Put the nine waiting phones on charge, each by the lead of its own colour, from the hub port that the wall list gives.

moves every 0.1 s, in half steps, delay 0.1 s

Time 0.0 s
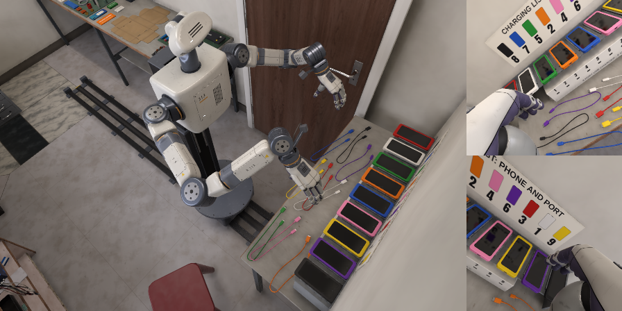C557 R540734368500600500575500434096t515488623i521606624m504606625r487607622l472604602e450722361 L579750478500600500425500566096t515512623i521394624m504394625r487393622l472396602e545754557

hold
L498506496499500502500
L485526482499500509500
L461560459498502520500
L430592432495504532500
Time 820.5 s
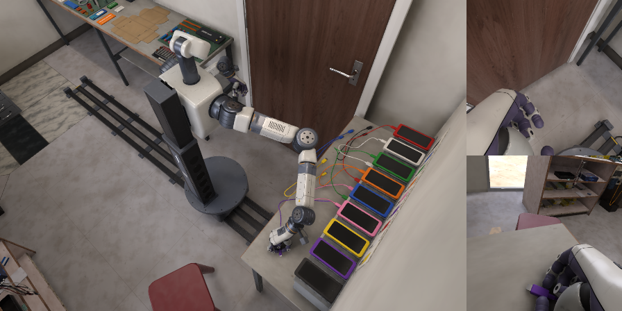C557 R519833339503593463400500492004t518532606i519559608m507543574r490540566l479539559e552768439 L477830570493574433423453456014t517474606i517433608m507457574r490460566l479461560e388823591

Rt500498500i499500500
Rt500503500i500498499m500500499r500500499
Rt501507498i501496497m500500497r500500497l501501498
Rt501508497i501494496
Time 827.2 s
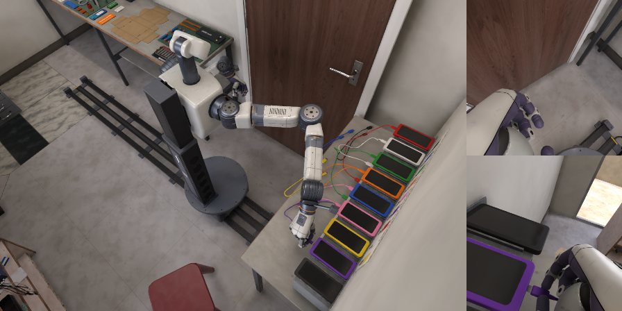C557 R546797339526593473432497427002t517534606i520556608m507544564r490543556l478542551e557747453 L477830570493574433423453456014t517474606i517433608m507457574r490460566l479461560e388823592

R508500498500508500500t505529479i504474476m500501500r499500500l501500500
R508502498500508500500t506530477i506472475r500500499l500501499
Rm500500499
Rm500500499r500501499
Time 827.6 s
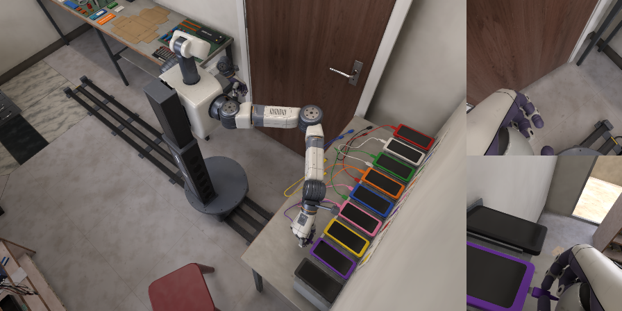C557 R546797339524593471428497431001t515535607i519557608m507545564r490542557l478541552e557749453 L477830570493574433423453456014t517474606i517433608m507457574r490460566l479461560e388823592

hold
hold
R509502496502502501500
R510502494
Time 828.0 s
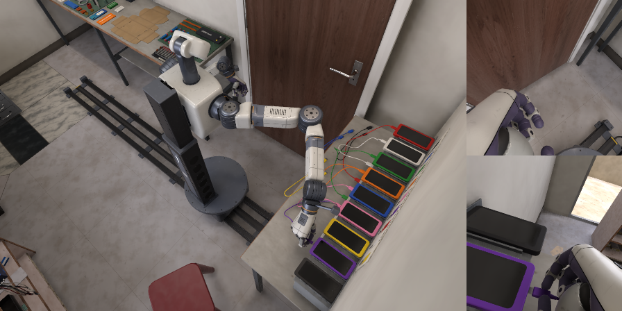C557 R546797339524593471428497431001t515535607i519557608m507545563r490543556l478542551e557749453 L477830570493574433423453456014t517474606i517433608m507457574r490460566l479461560e388823592

R512504491
R515504490
hold
hold
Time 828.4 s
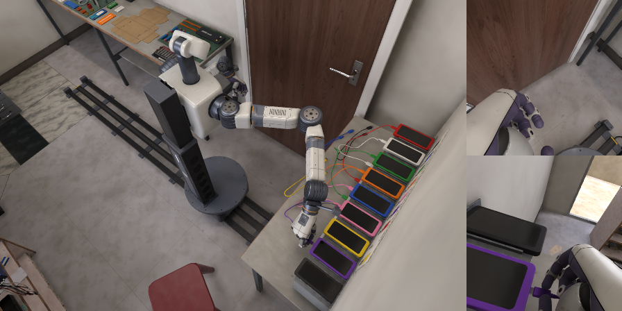C557 R547797338523593471427497432001t515536606i518558609m507545563r490543556l478542551e557750452 L477830570493574433423453456014t517474606i517433608m507457574r490460566l479461560e388823592

R513504494t509527478i508470473r500500499
hold
R513504494497500501500
R512506495490502501500
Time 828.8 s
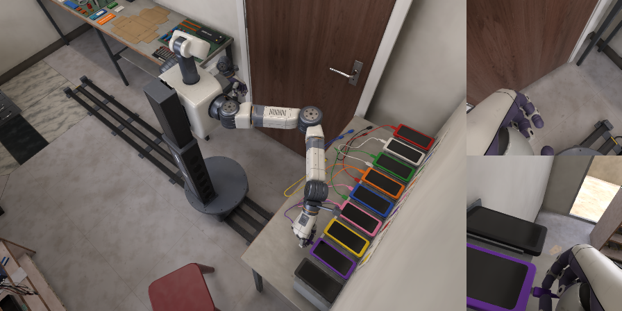C557 R547797338523593471427497432001t515536606i518558609m507545563r490543556l478542551e557750452 L477830570493574433423453456014t517474606i517433608m507457574r490460566l479461560e388823592

R514506496484506500500
R516506493
R518504489
R520504486
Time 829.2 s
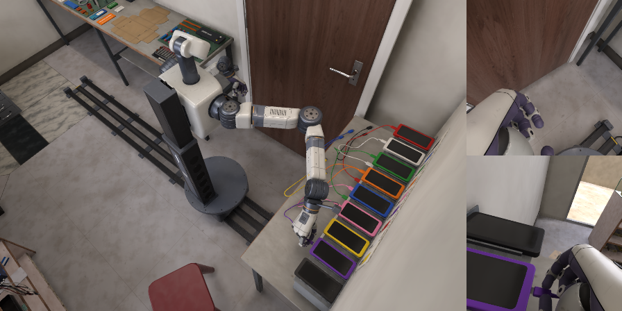C557 R547797338522591464425492435000t515536606i518559609m507545563r490543556l478542551e558754455 L477830570493574433423453456014t517474606i517433608m507457574r490460566l479461560e388823592

R522504485497498501500t508528478i508470475
hold
hold
hold
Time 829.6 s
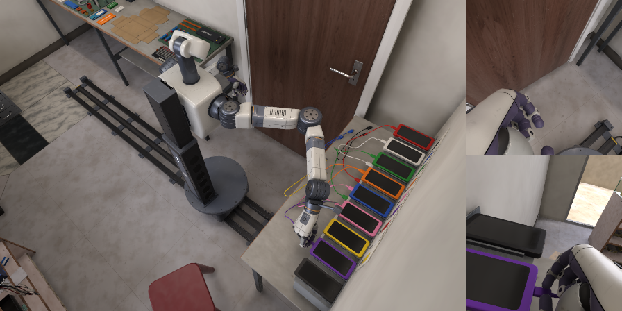C557 R548797338522590463424492435000t514537606i518559609m507545563r490543556l478542551e557754455 L477830570493574433423453456014t517474606i517433608m507457574r490460566l479461560e388823592

R506502494500500500500t506522485i506475482
R499502497t502508496i502490496
R497502498t500499500i500501500
Rt500497500i500504500
